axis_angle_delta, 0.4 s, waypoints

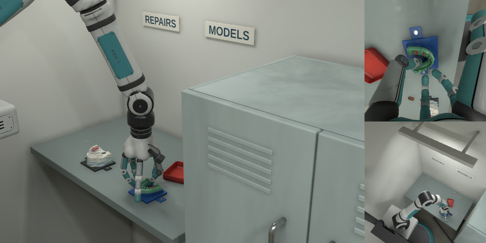R 437 -251 41, 1 8 -100, -40 91 7, 33, tips 0 -25 147, 112 -36 129, 14 19 147, -14 20 147, -56 -18 147. Base. Camera -341 -1144 695, 68 63 -37, 67 -74 -2

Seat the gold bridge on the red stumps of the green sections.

position: 0.0 -0.1 2.2; rotation: 0.39 0.91 0.15 0.1; gripper: 3.3; thumb: 0.0 0.1 0.0; index: 0.0 0.0 0.0; middle: 0.0 0.0 0.0; ring: 0.0 0.0 0.0; little: -0.1 0.0 0.1
